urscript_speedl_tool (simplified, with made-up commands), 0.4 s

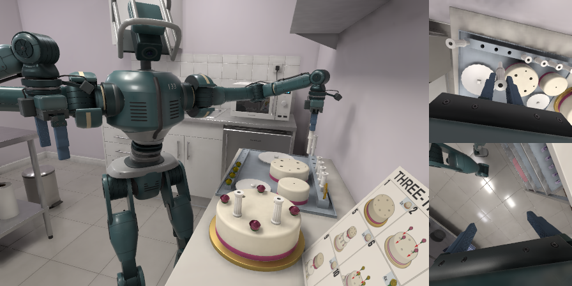R -361 185 511, 0 100 0, 76 0 -64, 110. L 432 229 994, 1 100 0, -30 0 -96, 23. Base. Camera 438, 1 30 95, 100 -4 0

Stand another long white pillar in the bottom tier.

right: speedl(in_tool([0.000, 0.000, 0.000, 0.00, 0.00, 0.00]), a=5)
right: rq_move(0)
left: speedl(in_tool([-0.096, 0.213, -0.026, 0.00, 0.00, 0.00]), a=5)
left: rq_move(216)
set_base([0.000, 0.000, 0.000])
